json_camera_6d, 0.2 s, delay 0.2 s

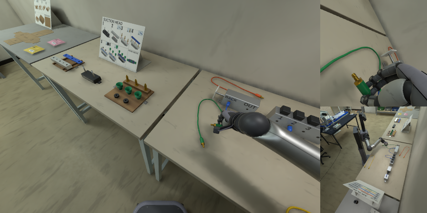R 268 83 550, 5 62 78, 13 -78 61, 9, tips 12 28 105, 20 52 106, 5 47 105, -8 36 47. Base. Head 0 49. Camera 1385, 0 -66 -75
{"arm": {"position": [0.268, 0.083, 0.550], "rotation": [-0.991, -0.070, 0.115, 0.126, -0.780, 0.613], "gripper": 0.009, "thumb": [0.012, 0.028, 0.105], "index": [0.020, 0.052, 0.106], "middle": [0.005, 0.047, 0.105], "ring": [-0.008, 0.036, 0.047]}, "base": [0.000, 0.000, 0.000], "head": [0.002, 0.850]}

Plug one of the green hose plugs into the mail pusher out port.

{"arm": {"position": [0.304, 0.074, 0.558], "rotation": [-0.821, -0.398, 0.410, 0.567, -0.654, 0.501], "gripper": 0.000, "thumb": [0.013, 0.037, 0.103], "index": [0.019, 0.047, 0.104], "middle": [0.005, 0.042, 0.103], "ring": [-0.008, 0.036, 0.048]}, "base": [0.000, 0.000, 0.000], "head": [0.003, 0.850]}
